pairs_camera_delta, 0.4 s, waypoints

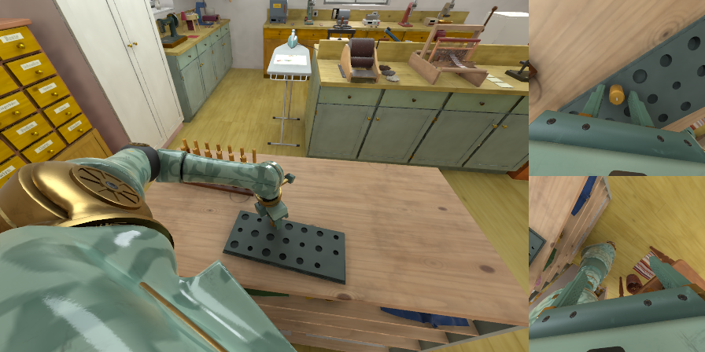R 444 257 87, -1 71 70, 70 50 -51, 110. L 31 141 675, 13 65 74, 50 61 -62, 42. Base. Camera 613, 0 -72 -70

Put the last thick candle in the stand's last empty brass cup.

R: position x=+0 y=+0 z=+0 | L: position x=+0 y=-1 z=+0 rotation rx=+0.0 ry=+0.0 rz=+0.0 grip=-42 | base forward=+0 left=+0 turn_left=+0.0
